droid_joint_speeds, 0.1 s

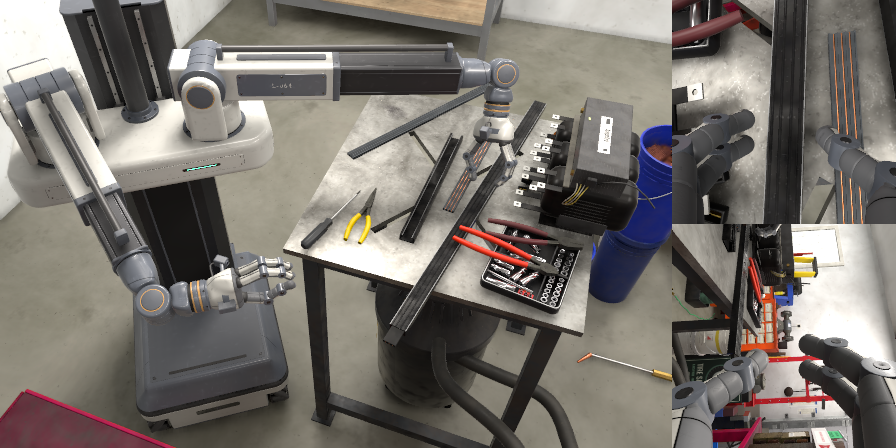R joints -20 72 113 97 -71 -109, 532 246 122, 2 100 1, 0 -1 100, 24, tips 0 -21 146, 12 20 146, -12 19 147. L joints 78 88 251 28 -93 -37, 299 781 47, 44 -19 -88, -71 -67 -21, 49, tips 0 35 146, 12 -31 146, -12 -32 147. Torso joints 677. Camera 1232 178 1010, -67 16 -73, 25 97 -2

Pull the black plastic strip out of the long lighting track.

[0.00, 0.00, 0.000, 0.00, 0.00, 0.00, 0.81, 0.000, 0.000, 0.000, 0.000, 0.000, 0.000, 0.000, 0.000, 0.000, -0.26, 0.13, -0.089, -0.60, 0.20, 0.16, 0.62, 0.000, 0.000, 0.000, 0.000, 0.000, 0.000, 0.000, 0.000, 0.000, 0.000]
